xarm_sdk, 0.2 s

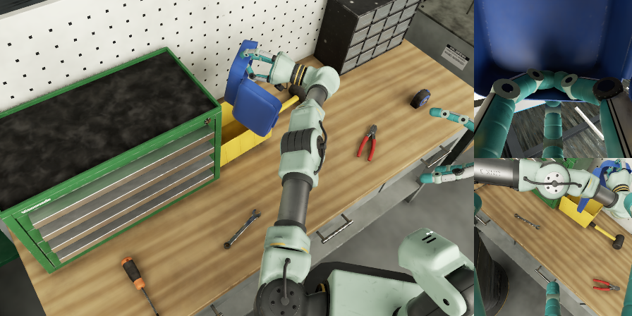R 349 -44 1358, 24 84 -49, 92 -36 -17, 142, tips 0 -82 147, 71 41 147, -71 41 147. L 736 392 1195, 21 98 1, -72 17 -67, 0, tips 0 7 144, 5 -1 145, -8 -4 146. Camera -209 302 2010, 58 5 -81, 16 -99 5
right.set_servo_cartesian([349.4, -43.7, 1358.4, -160.3, -58.8, 51.5])
right.set_gripper_position(850)
right.move_thumb(0.0, -81.8, 146.7)
right.move_index(70.7, 40.8, 146.7)
right.move_middle(-70.7, 40.8, 146.7)
left.set_servo_cartesian([736.4, 391.9, 1195.4, -88.8, 47.7, -11.4])
left.set_gripper_position(0)
left.move_thumb(0.0, 7.4, 144.2)
left.move_index(5.1, -1.1, 144.9)
left.move_middle(-7.8, -4.5, 145.9)

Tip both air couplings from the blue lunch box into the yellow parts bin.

right.set_servo_cartesian([349.2, -43.9, 1358.4, -160.4, -58.9, 51.6])
left.set_servo_cartesian([736.4, 391.8, 1196.0, -88.8, 47.7, -11.4])
left.set_gripper_position(167)
left.move_thumb(0.0, -13.4, 129.8)
left.move_index(-22.9, 13.0, 119.5)
left.move_middle(22.8, 13.3, 118.8)
